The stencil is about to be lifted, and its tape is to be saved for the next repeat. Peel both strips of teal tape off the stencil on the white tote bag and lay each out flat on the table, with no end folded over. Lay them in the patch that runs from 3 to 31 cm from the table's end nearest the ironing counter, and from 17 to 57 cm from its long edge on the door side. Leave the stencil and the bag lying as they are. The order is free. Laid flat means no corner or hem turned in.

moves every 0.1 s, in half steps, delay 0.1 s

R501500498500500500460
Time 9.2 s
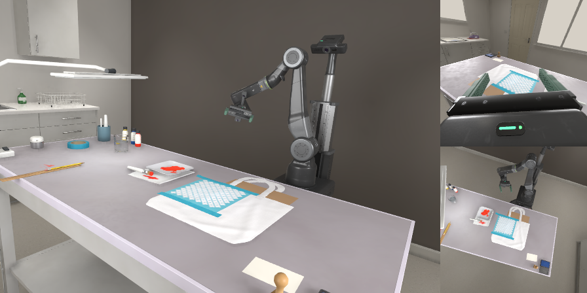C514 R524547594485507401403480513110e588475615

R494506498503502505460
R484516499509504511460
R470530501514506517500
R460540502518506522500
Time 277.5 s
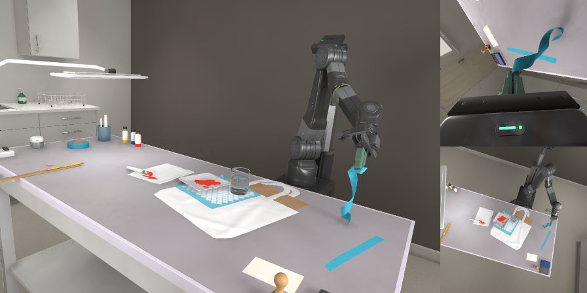C514 R611565466466568434565567535001e616475578

R502508494
R500508494
R500508494
R500508494
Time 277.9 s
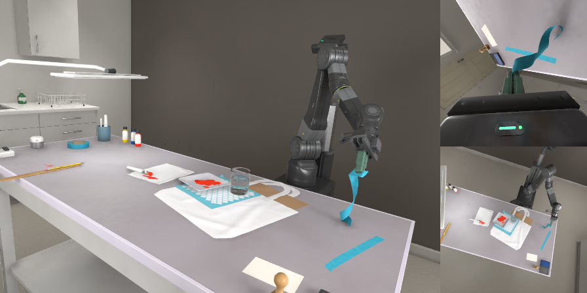C514 R611567465466567434565567535001e617476576

hold
hold
hold
hold
hold
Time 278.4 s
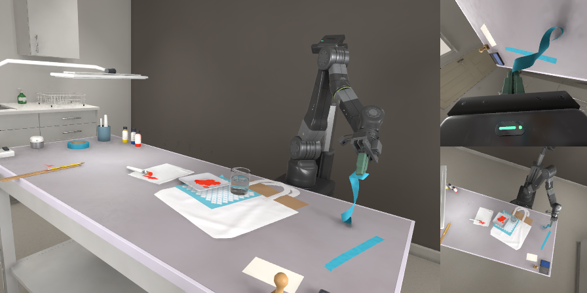C514 R611568464466567434565567535001e617476575

R499492502
R498484499
R496480499
R496478501
R496476501
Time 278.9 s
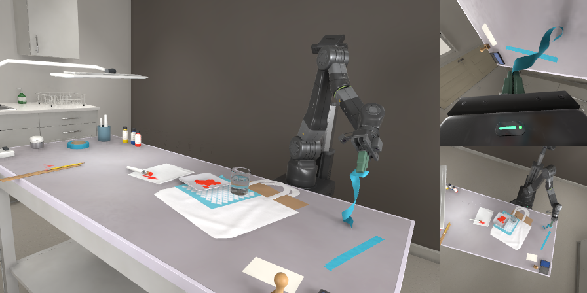C514 R611565463466568434566567535001e617476577

R496476499
R496478499
R496476499
R496476499
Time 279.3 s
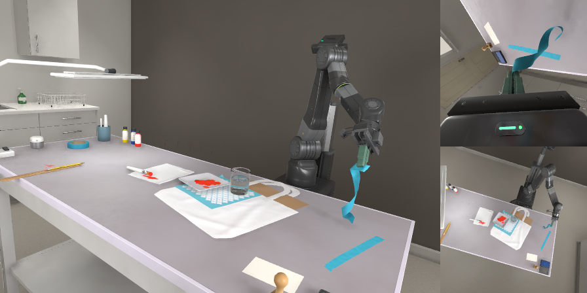C514 R611561463466568434565567535001e616475579

R498476499
R498476499
R496478501
R496480501
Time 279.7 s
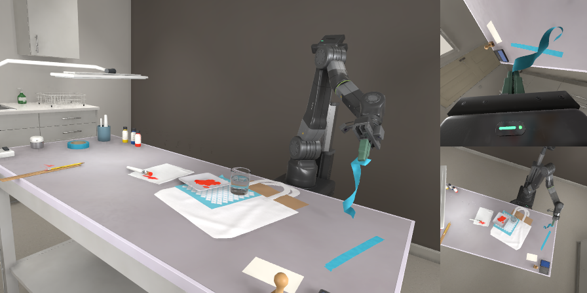C514 R610556463466567434565567535001e616475581

R496482499
R498488499
hold
hold
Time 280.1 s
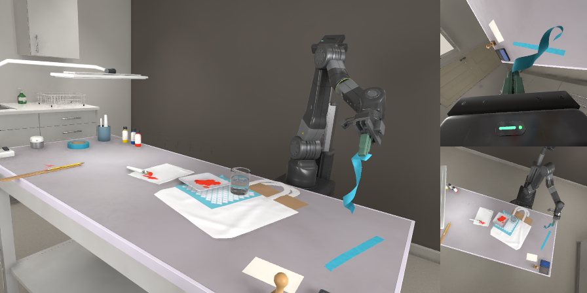C514 R610553462466568434565567535001e615475582

hold
hold
hold
hold
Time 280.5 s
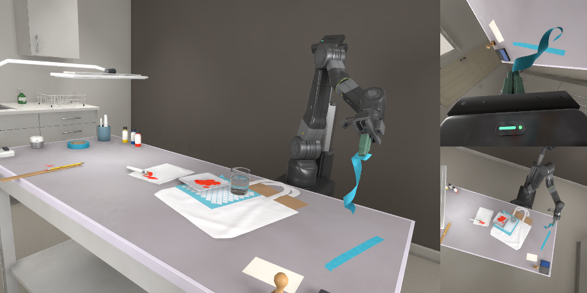C514 R610553462466567434565567535001e615475582

hold
hold
hold
hold
hold
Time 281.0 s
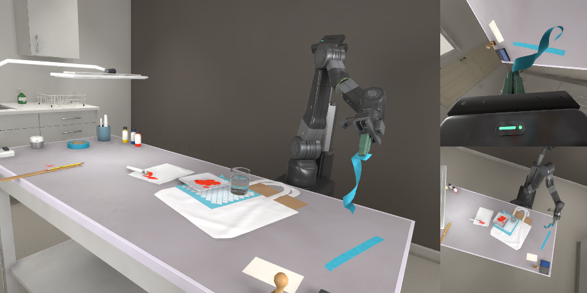C514 R610553462466567434565567535001e615475582

hold
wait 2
R500498500508492500500
R500496500516486503500
R502494501522480504500
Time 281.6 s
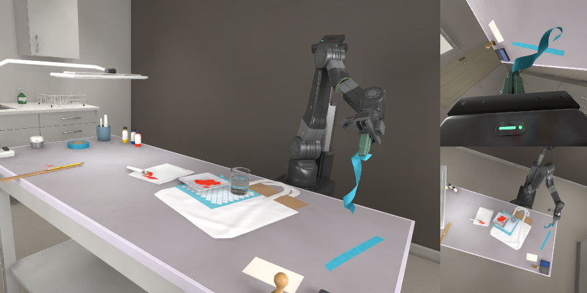C514 R610553462468570436564566540001e615475582

R504494501525478506500
R504494499528476504500
R504494499528474504500
R504494501528474504500
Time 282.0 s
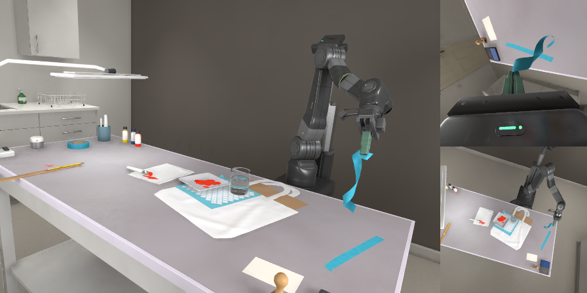C514 R611552462476580445553558562001e616475579

R503494503527474506500
R504494501527474506500
R504494501526474504500
R502494501526474504500
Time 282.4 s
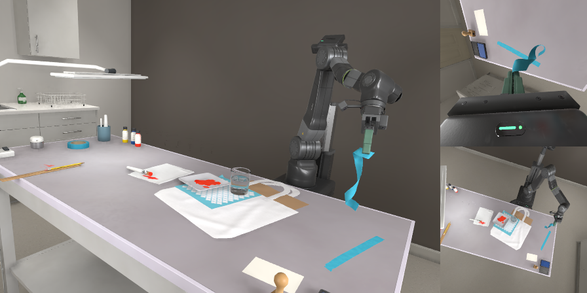C514 R612551462482589459538545581001e616476574

R501494502524472505500
R502496501520470504500
R504496501516468503500
R504496501515466500500
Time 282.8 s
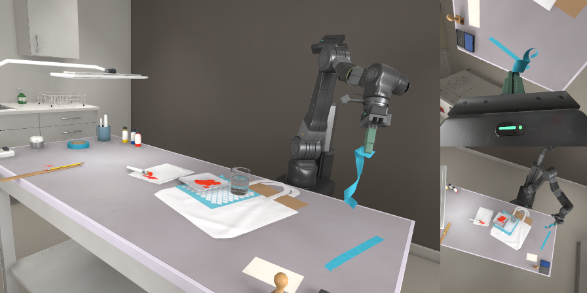C514 R613550461487594470521533592001e616478570

R504496501513464500500
R504498501510464501500
R503500503510464501500
R501498502513464500500
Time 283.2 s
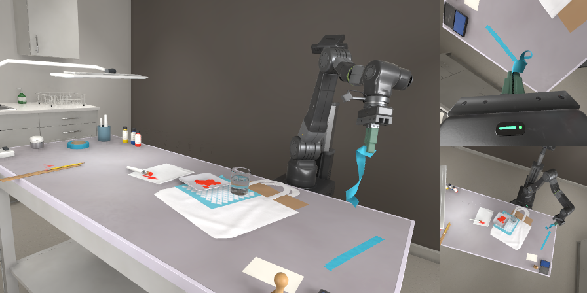C514 R614549461493597476495523597001e616479567

R501496502513464500500
R504498501510466501500
R504498501510466501500
R501498502510464501500
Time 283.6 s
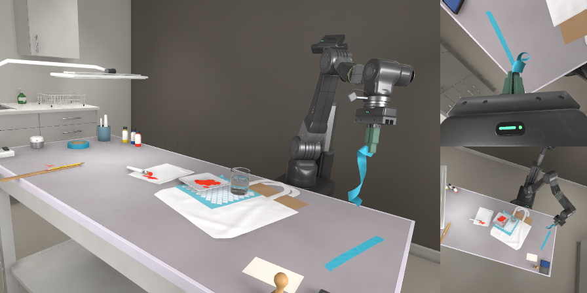C514 R615549461499599485467514593001e616481561

R501500502510464501500
R504504501508464502500
R504504499508464502500
R504504501506464502500
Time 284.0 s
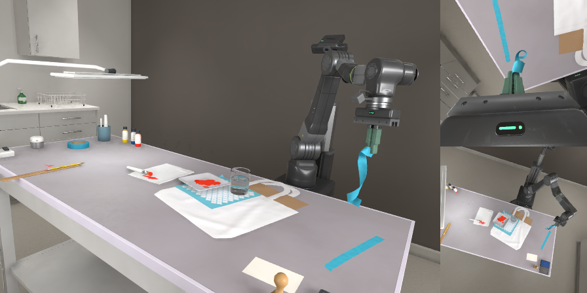C514 R616550461501600492443507582001e617482557

R502506501506464502500
R502506501506462502500
R502506499506462502500
R504506501506464502500
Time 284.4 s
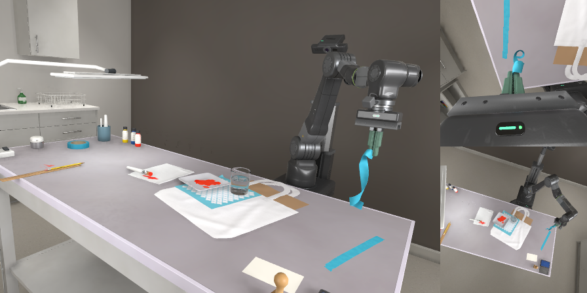C514 R616551460501600497422503563001e617484554

R504506501503468503500
R502502501503474503500
R502502501504480501500
R499500502502488501500
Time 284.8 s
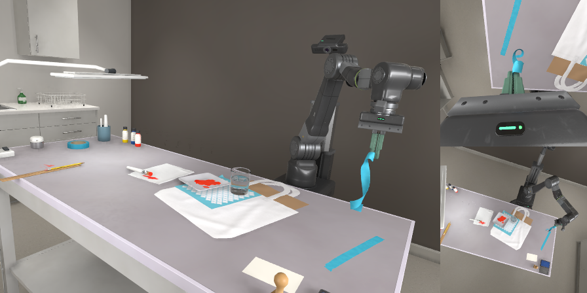C514 R617553460500600500411500545001e618485552

hold
R499498504
hold
hold
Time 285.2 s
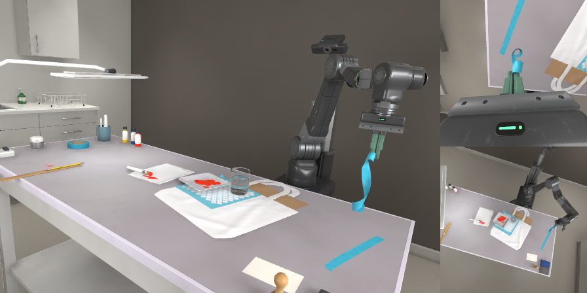C514 R617553460499600501409499541001e618485552

hold
hold
R501498504
hold
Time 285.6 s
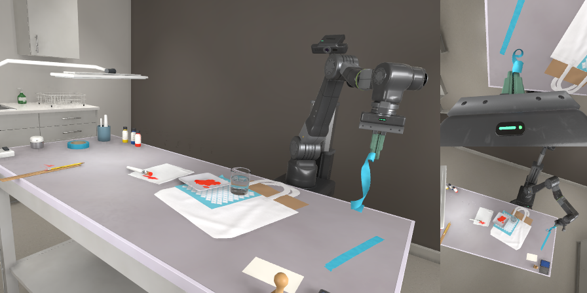C514 R617553460499600501409499542001e618485552

hold
hold
hold
hold
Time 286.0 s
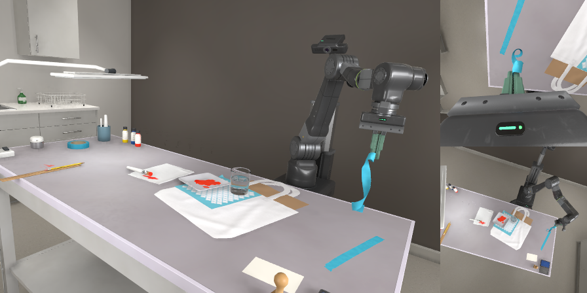C514 R617553460499600501409499542001e618485552

hold
R499512496498494499500
R497528489498490499500
R496536484500488500500
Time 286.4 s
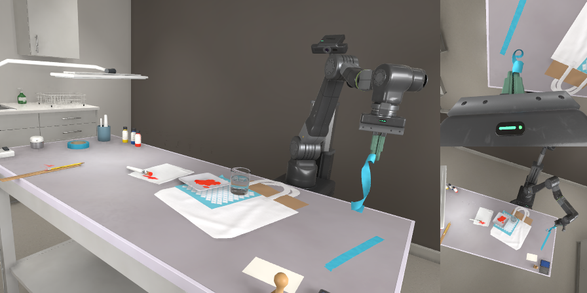C514 R617556458500600500408500538001e618486550

R494536484501486498500
R493536488498486499500
R491534495498490499500
R490528505498494499500
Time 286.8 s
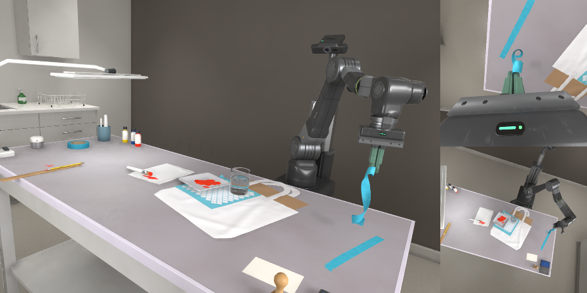C514 R616564455500600500404500530001e618488547

R490522512
R489518515
R489516515
R486516519
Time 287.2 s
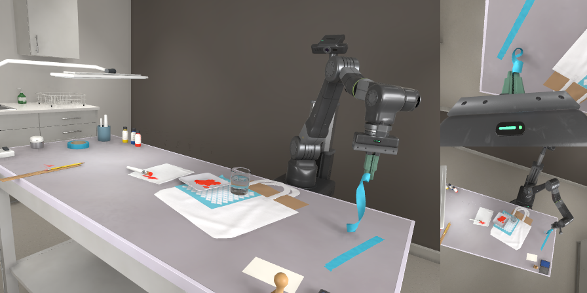C514 R613569458500600500404500529001e617488548

R486514519
R485514521
R487512521
R485510523
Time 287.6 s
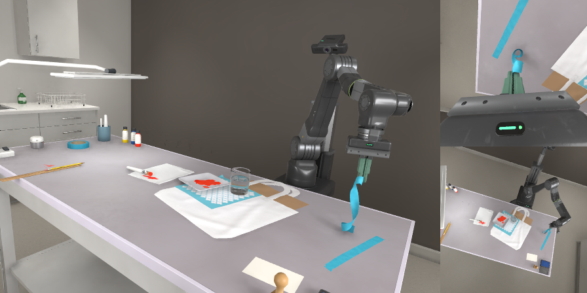C514 R611572461500600500404500529001e616486550

R485510523
R485510523
R487510523
R485510523
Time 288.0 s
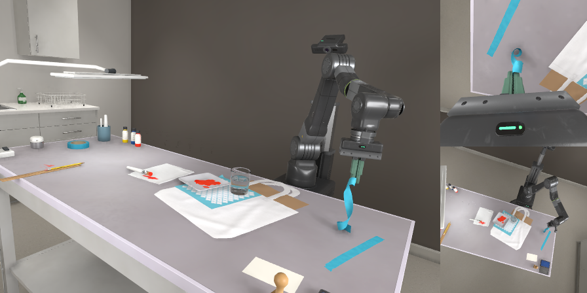C514 R608575466500600500404500529001e615485553

R485510523
R485510523
R485510521
R485510521
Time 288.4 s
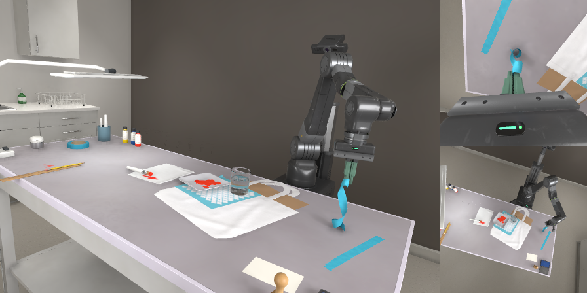C514 R605577469500600499404500529001e614483555

R485510523
R485508523
R487508521
R492506512
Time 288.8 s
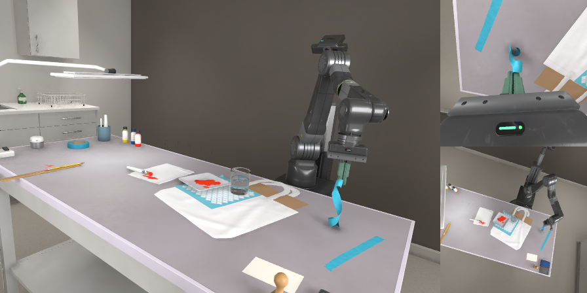C514 R602580474500600499404500529001e612482558

hold
hold
hold
hold
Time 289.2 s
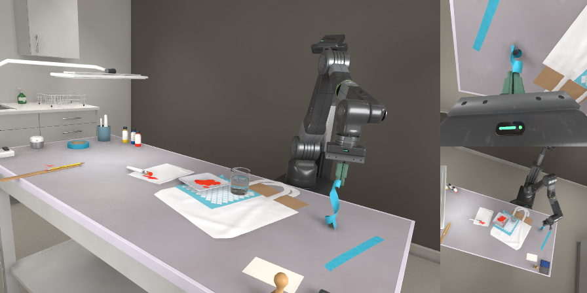C514 R602580474500600500404500529001e612482558

hold
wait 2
R501496502498508499500
R503494503494518498500
R506492502491526495500
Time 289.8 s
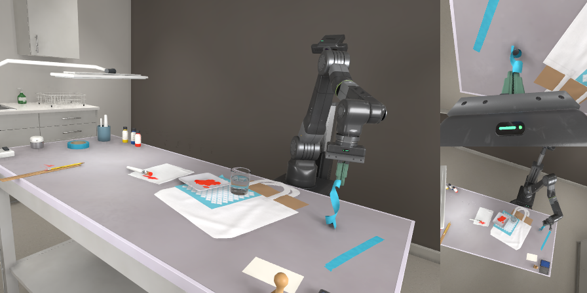C514 R602580474501600498406501535001e612482559

R506492502489530495500
R506492502489534495500
R506492502489534495500
R506490502489536495500
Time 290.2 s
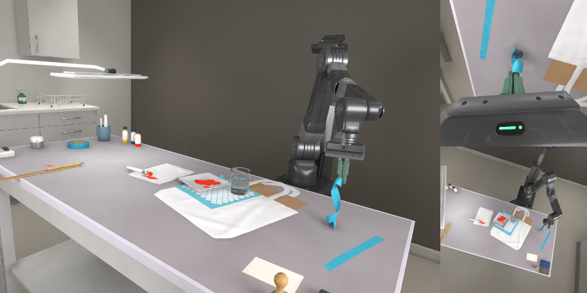C514 R603578474503599489417508556001e612480563

R508490502489536495500
R508490500487536494500
R506492500487536494500
R506492502489536495500
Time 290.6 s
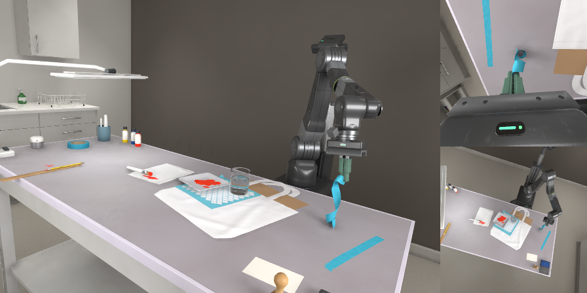C514 R605577474503598480436517575001e612478568

R506490502489534497500
R504490501489534497500
R504492501489536495500
R506492502487536494500
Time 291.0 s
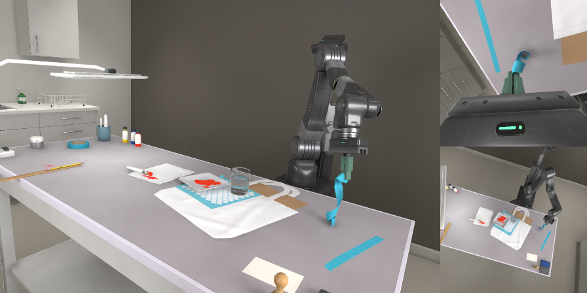C514 R606575474500596473455524586001e613477571

R506492502487534494500
R506496502486534492500
R508502500484532491500
R510508501482532490500
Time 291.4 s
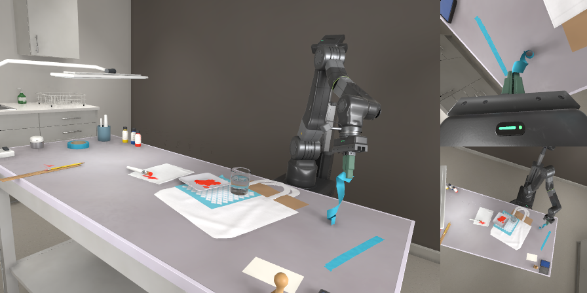C514 R608575473496593462482537591001e613476576

R510512501480530490500
R510512501480530490500
R508510502480530490500
R508510502480530490500
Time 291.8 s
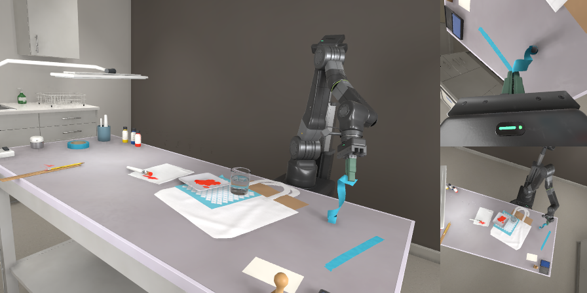C514 R610577473492587451506550586001e614475579

R508510502478530489500
R508510500478532489500
R508510502480532490500
R508510502480530490500
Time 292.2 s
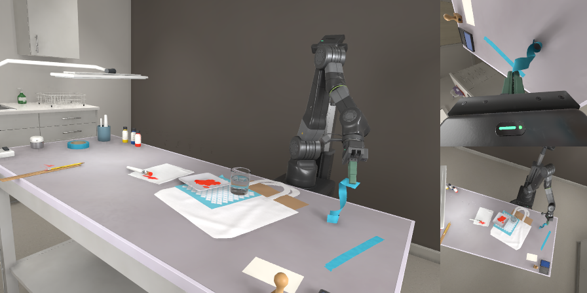C514 R612580473485579441528561574001e615475578

R508510502478530489500
R508512502479530487500
R508512502479530487500
R508510502480530490500
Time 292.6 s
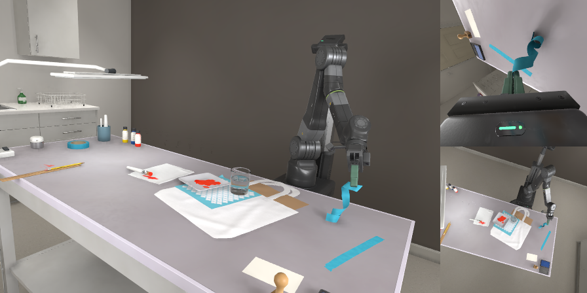C514 R614582474477571433547568556001e615476575

R508508502481528492500
R508510502484524497500
R505514504489518503500
R505516506493514508500
